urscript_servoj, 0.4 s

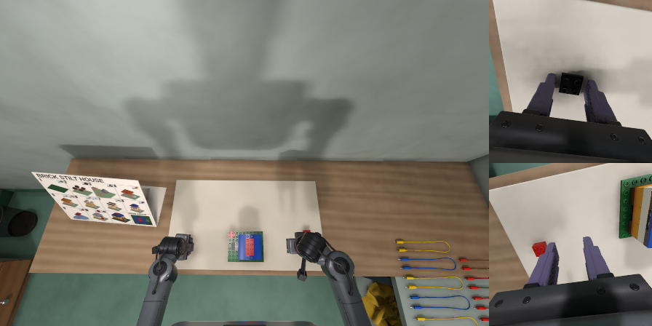R joints -35 9 -4 120 -44 -82 53, 199 -200 930, 0 0 -100, 1 100 0, 39. L joints -34 1 1 102 -4 -67 -90, 195 253 826, 0 0 -100, 100 -6 0, 45. Torso joints 658. Base. Head 0 68. Camera 217 0 1766, 37 0 -93, 0 -100 0
servoj([-0.6048, 0.1641, -0.0738, 2.0923, -0.7638, -1.4378, 0.9228]) # right
rq_move(150) # right
servoj([-0.6016, 0.0145, 0.0236, 1.7729, -0.0722, -1.1676, -1.5784]) # left
rq_move(132) # left
set_torso([0.658])
set_base([0.000, 0.000, 0.0000])
set_head([-0.0012, 1.1870])

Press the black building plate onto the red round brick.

servoj([-0.5995, 0.0157, 0.0226, 1.7648, -0.0720, -1.1602, -1.5772]) # left
rq_move(241) # left
set_base([0.000, 0.000, -0.0001])
set_head([0.0002, 1.1869])
